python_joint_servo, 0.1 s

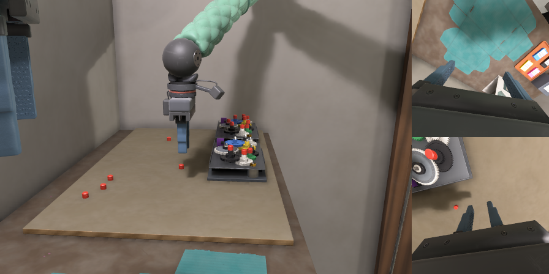R joints 13 89 -47 127 66 -64 68, 456 -507 905, 0 0 -100, 42 91 0, 31. L joints 79 28 -85 102 80 -92 74, 739 -13 1094, 0 0 -100, 0 100 0, 110. Torso joints 836. Base. Camera 693 297 1153, -33 -91 -26, -94 34 0
right.servo_j([0.218, 1.546, -0.822, 2.218, 1.154, -1.115, 1.191])
right.gripper.move(0.031)
left.servo_j([1.378, 0.484, -1.476, 1.788, 1.400, -1.609, 1.293])
left.gripper.move(0.110)
torso.move(0.836)
base.move(0.000, 0.000, 0.000)

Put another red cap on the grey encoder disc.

right.servo_j([0.279, 1.415, -0.780, 2.116, 1.157, -1.234, 1.130])
